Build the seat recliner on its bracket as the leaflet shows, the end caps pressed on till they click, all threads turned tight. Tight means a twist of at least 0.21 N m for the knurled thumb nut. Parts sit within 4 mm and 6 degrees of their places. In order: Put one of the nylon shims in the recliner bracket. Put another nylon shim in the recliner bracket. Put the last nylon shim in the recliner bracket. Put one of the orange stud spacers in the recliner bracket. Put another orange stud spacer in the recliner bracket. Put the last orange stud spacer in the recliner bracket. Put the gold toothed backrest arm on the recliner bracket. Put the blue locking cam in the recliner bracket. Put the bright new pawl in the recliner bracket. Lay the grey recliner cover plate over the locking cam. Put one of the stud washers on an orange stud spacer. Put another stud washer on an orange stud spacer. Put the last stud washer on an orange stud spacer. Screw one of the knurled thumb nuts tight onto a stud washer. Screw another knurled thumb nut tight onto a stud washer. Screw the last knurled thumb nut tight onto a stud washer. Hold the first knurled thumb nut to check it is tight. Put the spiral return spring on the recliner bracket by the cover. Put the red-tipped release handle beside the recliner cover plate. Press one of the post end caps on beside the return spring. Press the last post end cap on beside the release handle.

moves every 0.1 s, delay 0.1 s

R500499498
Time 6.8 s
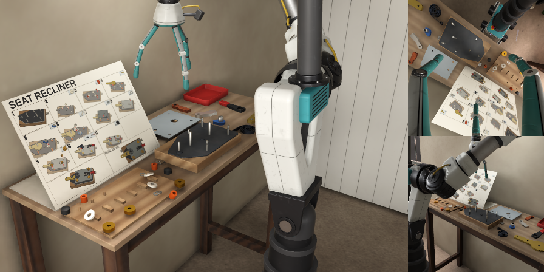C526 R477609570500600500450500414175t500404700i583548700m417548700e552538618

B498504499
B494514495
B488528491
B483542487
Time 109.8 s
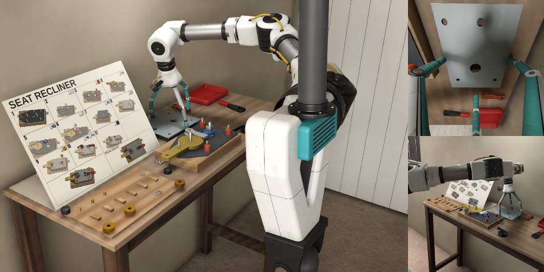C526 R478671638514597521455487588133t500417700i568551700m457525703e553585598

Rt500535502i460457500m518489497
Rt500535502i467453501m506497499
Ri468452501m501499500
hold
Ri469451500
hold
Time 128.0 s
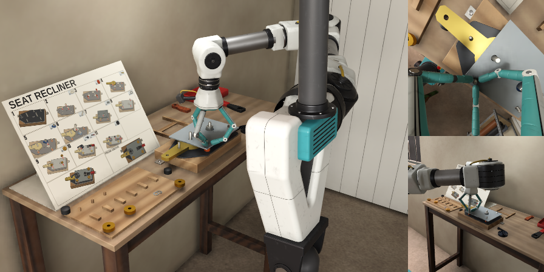C526 R504668570499600500543501590019t500485667i513508668m486508668e588585599

Rt500493500i508504499
Rt500495500i501500499m500500499
Rm501500500
Rt500501499i497498499m503499498
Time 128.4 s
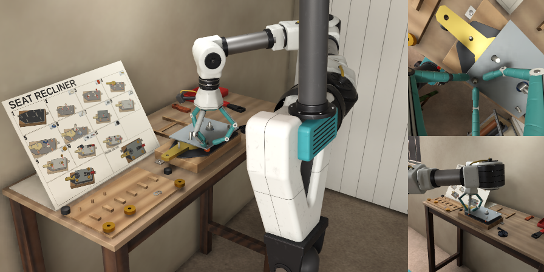C526 R504668570499600500543501590030t500477667i518511667m483510667e588585599

Rt500504499m503498499
hold
Ri499499500
Rt500500501i500500501m498502501
hold
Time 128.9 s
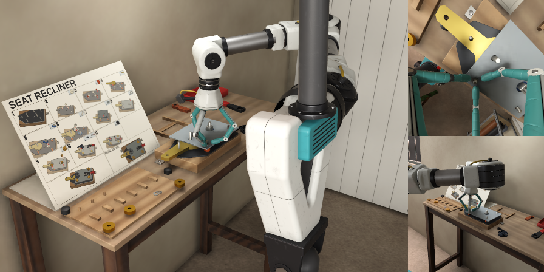C526 R504668570499600500543501590024t500481666i516509667m486508666e588585599

R499493497
R498482496t500500501
R493478488
R486481476499500501500e485487500
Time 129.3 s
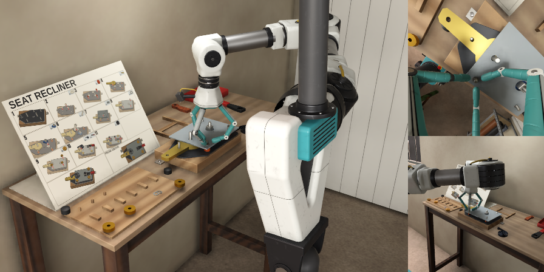C526 R504665569499600500543501590026t500481668i517510667m484510667e587583599

R478492462498500502500
R471502451498500502500
R467510443498500503500
R464515439497500503500e442492497
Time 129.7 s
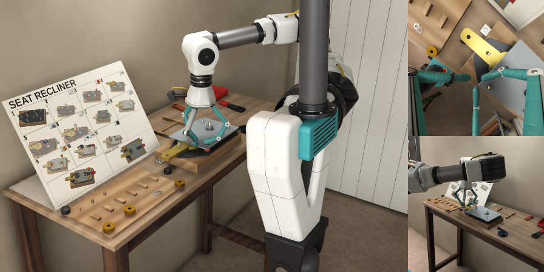C526 R495664556497600498543503590026t500481668i517510667m484510667e574579599

R463516437497500504500e439492493
R463517437497500504500
R464516437497500504500
R465516439497500504500
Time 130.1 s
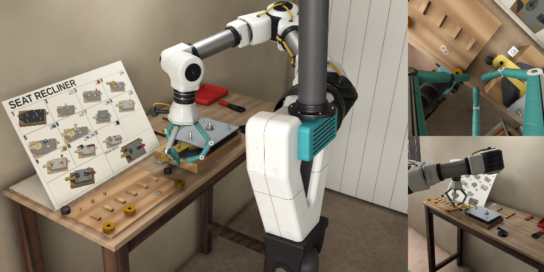C526 R482670537494600495543507590026t500481668i517510667m484510667e552576596

R469514446497500504500e447502484
R475512456
R483508469
R491504482
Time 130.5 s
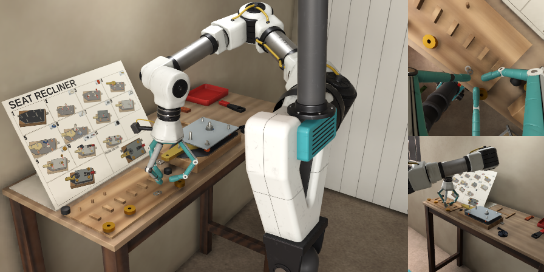C526 R473674522491599493542510590026t500481668i517510667m484510667e535576591

R496501492499500501500
hold
hold
hold
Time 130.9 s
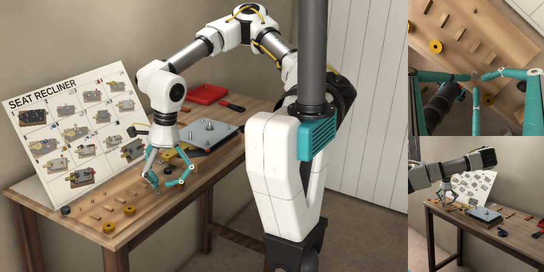C526 R472674520490599492542511590026t500481668i517510667m484510667e534577590

R499505498500500501500
R498511497
R498514497
R498513497
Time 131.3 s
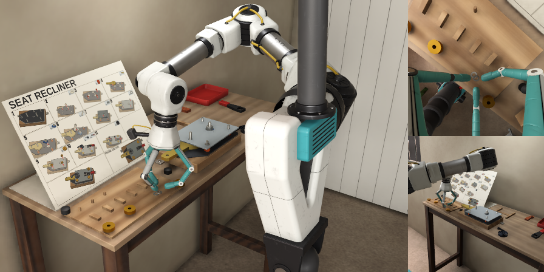C526 R471677520490599492542511590026t500481668i517510667m484510667e533578590

R499508498
hold
hold
hold
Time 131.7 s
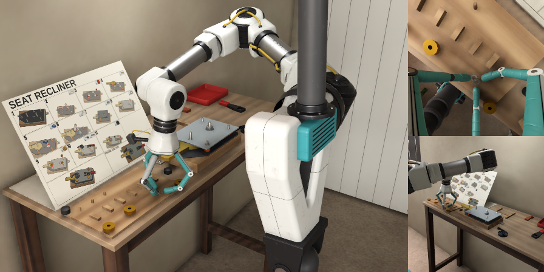C526 R471679520490599492542511590026t500481668i517510667m484510667e532579590

Rt500503500i498499500m502498500
Rt500505500i496498500m504497500
Rt500505500i496498500
Rt500505500i496497500m504498500
Rt500505500i496497500m504498500
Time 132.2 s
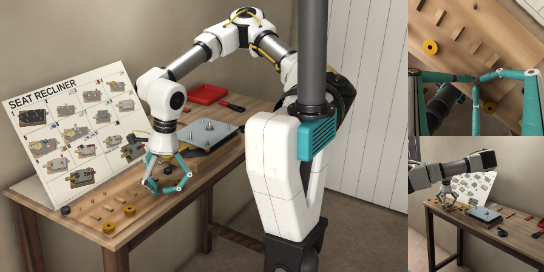C526 R471679520490599492542511590015t500487668i512507667m488507667e532579590

Rt500505500i496497500m504498500
Rt500505500i496498500m504498500
Rt500505500i499500500m500500501
Rt500502498i497499498m502498498
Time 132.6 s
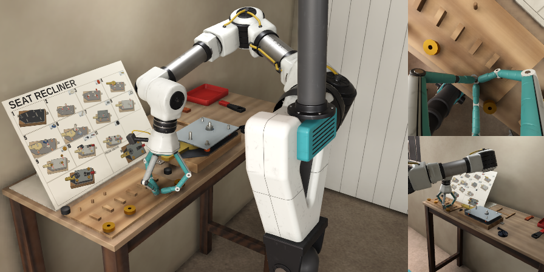C526 R471679519489599492542511590009t500491669i510506668m490506668e532579590

Rt500502497i496498497m503497497
R500499499i496497497m504497497
R500492499t500502499i497498498m504498498
R502483501
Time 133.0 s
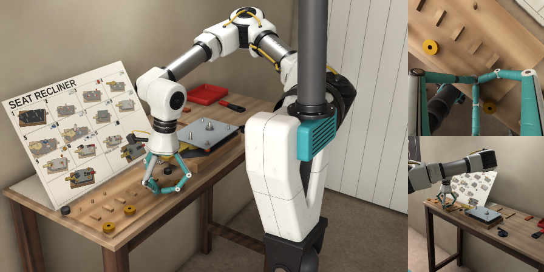C526 R471679520490599492542511590009t500491667i510506667m490506667e532579590

R508475511
R516472524501500499500
R525475539501500498500e552494518
R532479550502500497500e562498520
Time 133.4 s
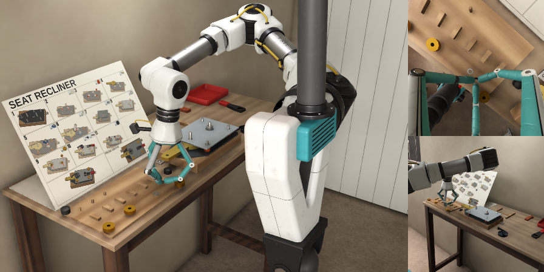C526 R475671526490599493542511590009t500491668i510506667m490506667e542577593

R536483556502500497500e568501518
R537485558502500497500
R537486559502500497500
R537486559503500497500
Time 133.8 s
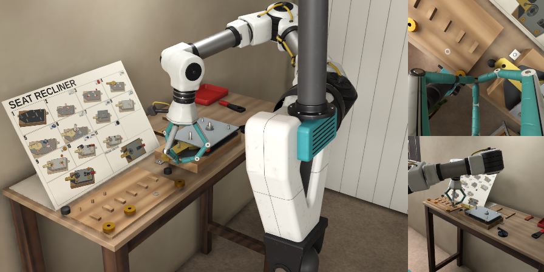C526 R487666545493600494543508590009t500491668i510506667m490506667e564578598

R538487559503500496500e566513505
R538487559503500496500e563513501
R538489560503500496500e560515498
R538491560e559517495
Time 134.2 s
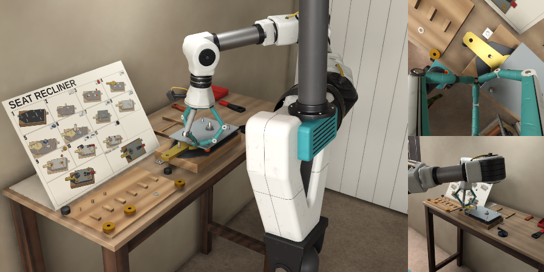C526 R499663564496600497543505590009t500491668i510506667m490506667e584582599

R538493561503500497500
R538494560503500497500
R538495559503500496500
R536495555m504499498
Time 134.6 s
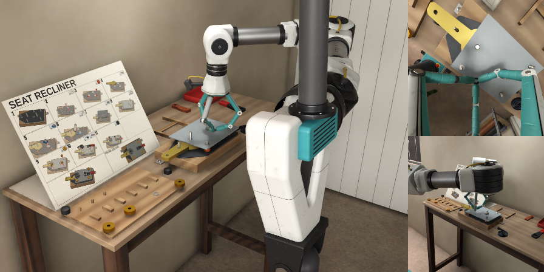C526 R512661584499600499543502590009t500491668i510506667m490506667e601588596

R530496546502500497500
R523497535
R514498521502500498500
hold
